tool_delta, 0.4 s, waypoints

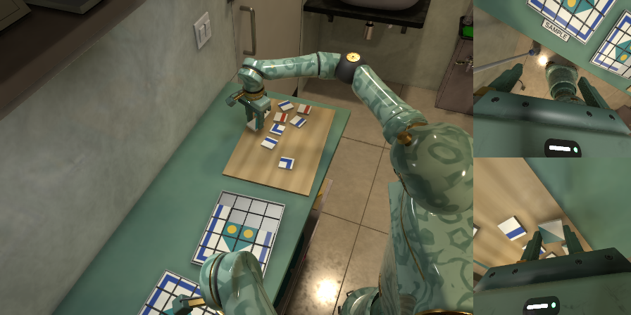R -7 902 948, 0 100 0, -67 0 74, 43. L -49 714 216, -1 100 0, 17 0 99, 110. Base. Camera 1801, -6 75 66, 100 8 0

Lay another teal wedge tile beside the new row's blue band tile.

R619409485501499550496 L500500500 B500500500
